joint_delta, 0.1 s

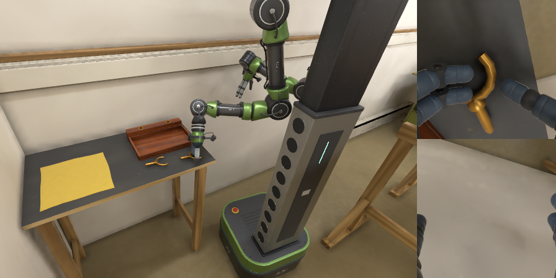R joints -37 11 99 -45 -104 -95, 494 -8 957, 12 2 -99, -50 86 -4, 126, tips 0 -75 146, 12 74 147, -12 74 147. L joints 67 -24 113 -39 -92 -83, 108 456 829, 2 4 -100, -96 29 -1, 25, tips 0 22 130, 12 -20 130, -12 -20 130. Torso joints 713. Base. Camera -682 760 1526, 75 -34 -57, -37 -92 7

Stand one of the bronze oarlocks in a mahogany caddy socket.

L501502476500518513501t500500500i500500500m500500500 B500500500
